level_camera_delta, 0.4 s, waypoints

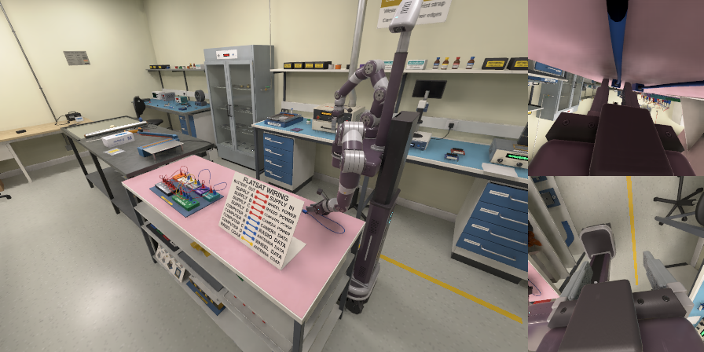R 515 462 1585, 0 100 0, 64 0 76, 94. L 240 755 1011, -52 56 65, -78 1 -63, 27. Base. Camera 773, -2 47 88, 100 3 0

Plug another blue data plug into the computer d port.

R499500500 L501500499500500499474 B500500500
